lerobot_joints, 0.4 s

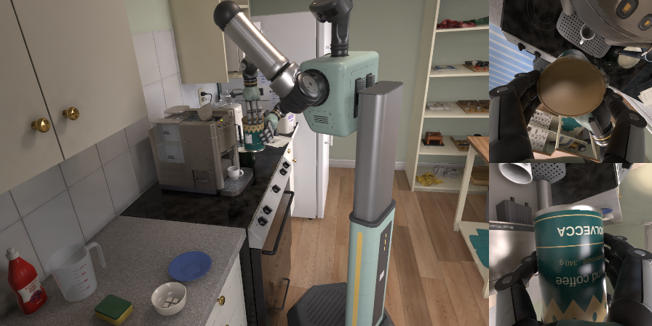R joints 91 43 -121 123 2 1 -18, 440 71 263, 11 91 -40, -99 11 -1, 92, tips 0 -55 145, 23 54 147, 0 55 146, -23 53 147. L joints 142 16 -127 120 -50 34 -33, 437 76 355, 0 1 -100, 75 -66 -1, 101, tips 0 61 145, 23 -53 147, 0 -58 146, -23 -53 147. Torso joints 927. Base. Camera -551 1174 790, 64 -65 -41, -74 -67 -9
{"right_j1.pos": 90.8, "right_j2.pos": 43.3, "right_j3.pos": -121.1, "right_j4.pos": 122.7, "right_j5.pos": 1.8, "right_j6.pos": 0.6, "right_j7.pos": -17.9, "right_grip.pos": 73, "right_thumb_x.pos": 0.0, "right_thumb_y.pos": -55.0, "right_thumb_z.pos": 144.8, "right_index_x.pos": 23.0, "right_index_y.pos": 53.7, "right_index_z.pos": 146.5, "right_middle_x.pos": 0.0, "right_middle_y.pos": 54.9, "right_middle_z.pos": 146.2, "right_ring_x.pos": -23.0, "right_ring_y.pos": 52.9, "right_ring_z.pos": 146.6, "left_j1.pos": 141.7, "left_j2.pos": 16.5, "left_j3.pos": -126.8, "left_j4.pos": 119.7, "left_j5.pos": -50.4, "left_j6.pos": 33.8, "left_j7.pos": -32.7, "left_grip.pos": 80, "left_thumb_x.pos": 0.0, "left_thumb_y.pos": 61.1, "left_thumb_z.pos": 145.1, "left_index_x.pos": 23.0, "left_index_y.pos": -53.4, "left_index_z.pos": 147.2, "left_middle_x.pos": 0.0, "left_middle_y.pos": -57.7, "left_middle_z.pos": 146.2, "left_ring_x.pos": -23.0, "left_ring_y.pos": -53.3, "left_ring_z.pos": 146.8, "t1.pos": 927.3, "forward.pos": 0.0, "left.pos": 0.0, "turn_left.pos": 0.0}

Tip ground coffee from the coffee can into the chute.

{"right_j1.pos": 90.7, "right_j2.pos": 43.4, "right_j3.pos": -121.2, "right_j4.pos": 122.6, "right_j5.pos": 1.7, "right_j6.pos": 0.7, "right_j7.pos": -17.9, "right_grip.pos": 61, "right_thumb_x.pos": 0.0, "right_thumb_y.pos": -16.9, "right_thumb_z.pos": 140.0, "right_index_x.pos": 23.0, "right_index_y.pos": 31.1, "right_index_z.pos": 145.8, "right_middle_x.pos": 0.0, "right_middle_y.pos": 32.2, "right_middle_z.pos": 145.6, "right_ring_x.pos": -23.0, "right_ring_y.pos": 29.2, "right_ring_z.pos": 145.5, "left_j1.pos": 142.4, "left_j2.pos": 15.7, "left_j3.pos": -123.8, "left_j4.pos": 118.5, "left_j5.pos": -52.0, "left_j6.pos": 36.5, "left_j7.pos": -26.3, "left_grip.pos": 68, "left_thumb_x.pos": 0.0, "left_thumb_y.pos": 23.3, "left_thumb_z.pos": 143.6, "left_index_x.pos": 23.0, "left_index_y.pos": -37.1, "left_index_z.pos": 147.5, "left_middle_x.pos": 0.0, "left_middle_y.pos": -34.2, "left_middle_z.pos": 146.6, "left_ring_x.pos": -23.0, "left_ring_y.pos": -36.7, "left_ring_z.pos": 147.0, "t1.pos": 927.3, "forward.pos": -0.1, "left.pos": 0.1, "turn_left.pos": 0.0}
